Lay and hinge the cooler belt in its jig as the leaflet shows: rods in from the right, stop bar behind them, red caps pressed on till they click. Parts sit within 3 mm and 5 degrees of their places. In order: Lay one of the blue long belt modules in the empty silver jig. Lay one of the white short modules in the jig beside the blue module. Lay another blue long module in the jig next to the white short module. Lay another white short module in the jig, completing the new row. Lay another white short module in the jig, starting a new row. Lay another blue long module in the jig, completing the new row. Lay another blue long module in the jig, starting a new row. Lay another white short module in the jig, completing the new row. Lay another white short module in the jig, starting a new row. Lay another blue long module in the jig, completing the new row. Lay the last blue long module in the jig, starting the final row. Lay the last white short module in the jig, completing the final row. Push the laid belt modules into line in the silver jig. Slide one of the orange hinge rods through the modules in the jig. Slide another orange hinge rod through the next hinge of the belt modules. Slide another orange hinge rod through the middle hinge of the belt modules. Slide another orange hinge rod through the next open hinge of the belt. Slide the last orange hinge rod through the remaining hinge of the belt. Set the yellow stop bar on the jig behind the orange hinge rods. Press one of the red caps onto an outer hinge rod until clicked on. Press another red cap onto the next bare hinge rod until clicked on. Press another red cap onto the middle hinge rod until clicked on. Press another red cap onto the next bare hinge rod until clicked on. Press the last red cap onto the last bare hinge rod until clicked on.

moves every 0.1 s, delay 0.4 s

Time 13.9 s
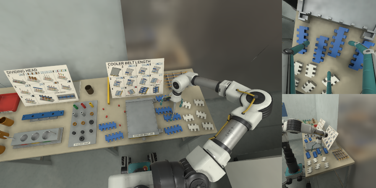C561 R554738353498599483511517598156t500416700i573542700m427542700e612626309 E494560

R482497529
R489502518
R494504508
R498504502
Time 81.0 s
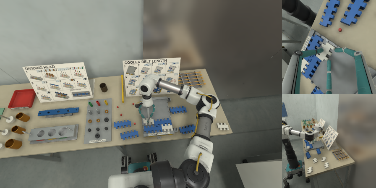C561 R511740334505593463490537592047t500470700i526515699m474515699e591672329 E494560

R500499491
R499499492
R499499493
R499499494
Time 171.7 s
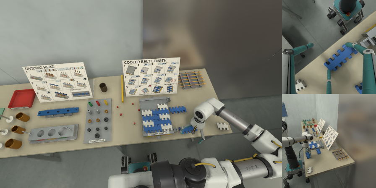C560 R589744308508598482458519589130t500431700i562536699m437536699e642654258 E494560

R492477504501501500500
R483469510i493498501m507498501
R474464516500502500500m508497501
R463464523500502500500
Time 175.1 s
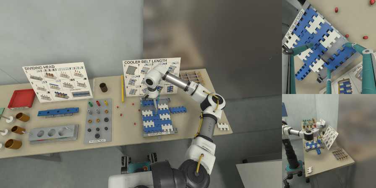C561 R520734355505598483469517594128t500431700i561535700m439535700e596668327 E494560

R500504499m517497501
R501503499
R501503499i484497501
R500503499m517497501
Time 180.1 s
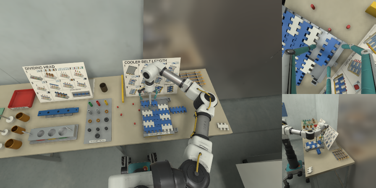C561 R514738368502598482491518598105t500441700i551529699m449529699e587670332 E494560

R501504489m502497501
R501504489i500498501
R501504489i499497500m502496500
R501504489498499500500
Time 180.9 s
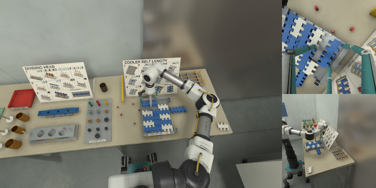C561 R515739363502598482490518598105t500441700i551529700m450529700e590671330 E494560

R499499495
R499499494500501499500
R500499493
R500499492
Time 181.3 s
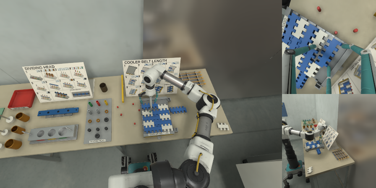C561 R515739361502598481489519598104t500441700i551529700m450529700e590671330 E494560

R500499491500500500500
R500499492
R500499494
R499499496
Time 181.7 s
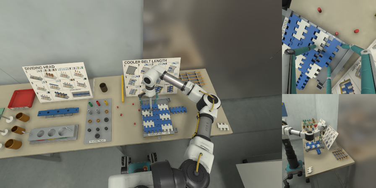C561 R515739359502598481491519598105t500441700i551530700m449529700e591671329 E494560

hold
hold
hold
hold
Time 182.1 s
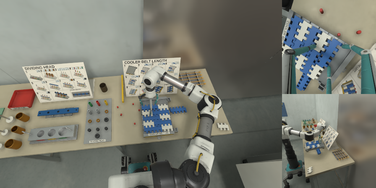C561 R515739357502598481491519598105t500441700i551530700m449529700e592671329 E494560

R499499498
R499499497
hold
R500498497
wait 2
R499499498
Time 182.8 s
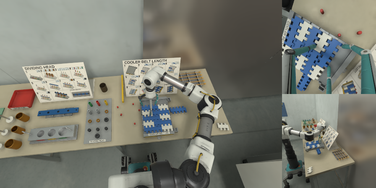C561 R515739357502598481490519598105t500441700i551530700m449529700e592671329 E494560

hold
hold
R499499499
hold
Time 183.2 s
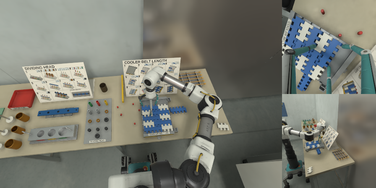C561 R515739356502598481490519598105t500441700i551530700m449529700e592671328 E494560

R499499500
R499499502
R499496502
R499492501
R500487497500498500500
R503484493500496500500t500502500i499499500m502499500
R508485484501491500500t500505500i496497500m504497500
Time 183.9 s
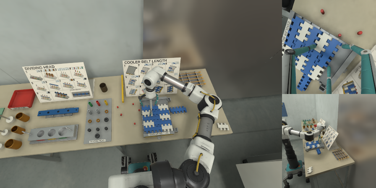C561 R515739357502598481491519598105t500441700i551530700m449529700e592671329 E494560

R513488475501486501500
R518492465501482501500t500505500i496497500m504497500
R520496460501479501500t500505500i496498500m504498500
R521499457501477500500t500502500i498499500m503499500
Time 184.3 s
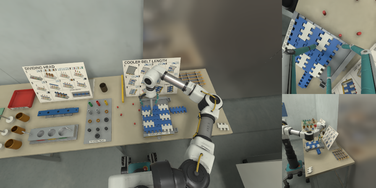C561 R516735355503598482486519597101t500443700i550529700m451528700e593669328 E494560

R521500458501477500500t500506499i492495499m508496499
R518501463500480499500t500501500i499499500m501500500
R515503470500484499500i499500500
R509504480499490499500
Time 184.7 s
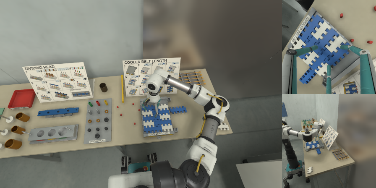C561 R523733344505599485465516592090t500449700i545526700m456525700e601669323 E494560

R505504488499494500500i501501500m499500500
hold
R500501497500499500500
hold
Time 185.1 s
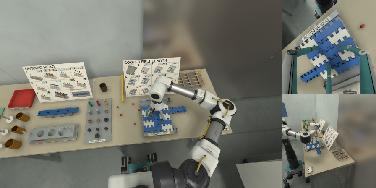C561 R529734334509599487447516583086t500450700i542525699m457525699e607669319 E494560

hold
hold
R499501499
R499503499
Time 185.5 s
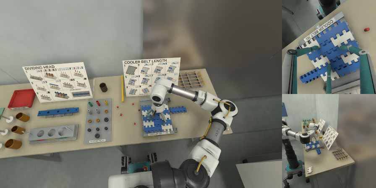C561 R529735332509599486445516582087t500450700i543525699m457525699e608669319 E494560

R499505499
R499504499
R499503500
hold
R499500501
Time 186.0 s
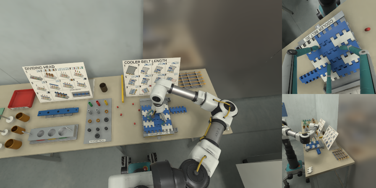C561 R529736332509599486445516582087t500450700i543525699m457525699e608670319 E494560

R499500501m500501500
hold
hold
Rm499502501
hold
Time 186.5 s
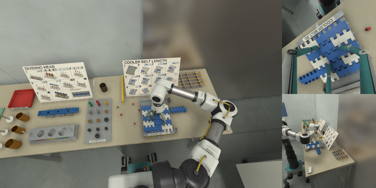C561 R529737333509599486445516582086t500450700i543524699m457524699e608670319 E494560

Rm499503501
Ri500502500m499503500
hold
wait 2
R499499499m498502500
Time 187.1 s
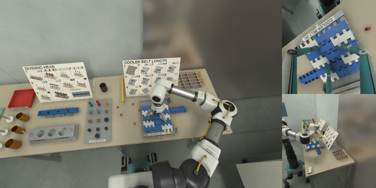C560 R529737333509599486445516582086t500450700i543524699m458524700e608670319 E494560

R499497499i500502501
R499495500
R499492500500501500500
R501489501501506499500i499500500m500499500
R504487502502512499500t500496500i503501500m498501500
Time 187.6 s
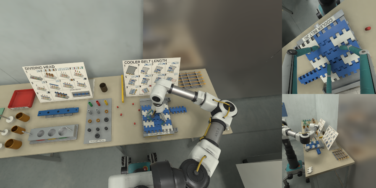C561 R529737333509599486445516582087t500450700i543525699m457525700e608670319 E494560

R509488505504523498500t500491500i508503500m493503500e513491491
R514491507506533498500t500486500i512506500m488506500e517492486
R518495510507542497500t500484500i514508499m486508500e520493483
R519497511508546497500t500483500i515508499m485509500
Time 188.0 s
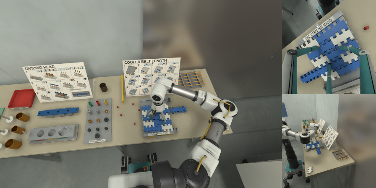C561 R530734334509599487450516585089t500449700i543526700m456526700e608669319 E494560

R520498512508549498500t500487500i512507500m488507500
R520499512508550498500i507504500
R521499513507550499500
R521499513507550500500
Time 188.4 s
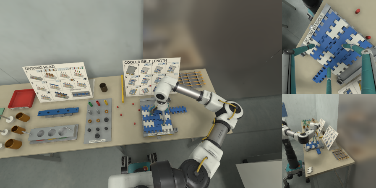C561 R535732337507599491490510599127t500430700i560535700m440535700e613666314 E494560

R521498513507550501500
R520498512507550501500
R520498512506550502500
R520499512505550502500e516494480
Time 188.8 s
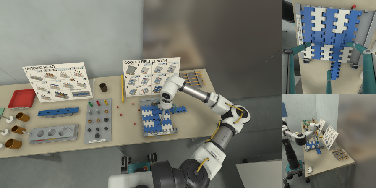C561 R542732342504600496546502589142t500423700i567539700m433539700e619666308 E494560

R521499512505551503500e517495478
R521498512505551504500
R520499512505550504500
R520499512505550505500
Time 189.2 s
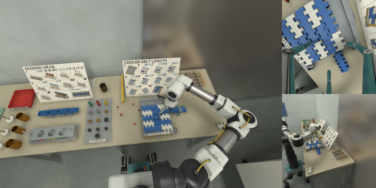C561 R549732347501600501587498550142t500423700i567539700m433539700e624665302 E494560

R520499513504550506500
R521498513504550506500
R521498513503550507500
R520498512503550508500
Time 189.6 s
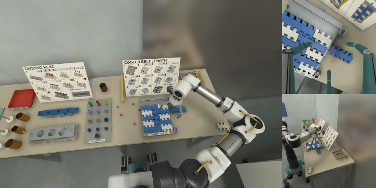C560 R555732352499600507600502494142t500423700i567539700m433539700e628664296 E494560

R520499512503549508500
R519501511503547508500
R516504510502540507500
R512506508502531506500
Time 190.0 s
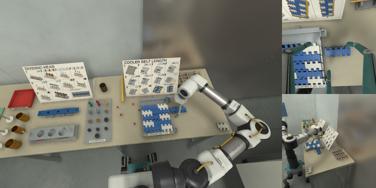C561 R562732357496599512580510440142t500423700i567539700m433539700e632664290 E494560

R508508504501520504500
R504508502501511503500
R501505500
hold
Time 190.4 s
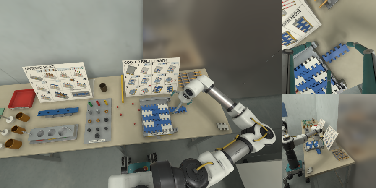C560 R568733361494598516542517411142t500423700i567539700m433539700e634664285 E494560

hold
hold
R499504498
R498510498e501499498
